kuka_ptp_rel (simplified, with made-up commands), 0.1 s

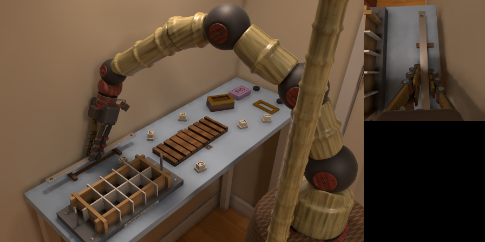R joints -35 28 23 75 29 51 -94, 541 488 54, -14 37 -92, 93 36 0, 17. Torso joints 138. Camera -440 662 834, 74 -37 -56, -44 -90 2

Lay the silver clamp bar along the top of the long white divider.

PTP_REL {A1 -0.67, A2 -2.48, A3 0.54, A4 2.30, A5 0.14, A6 -0.57, A7 0.39}
GRIP(0.3)
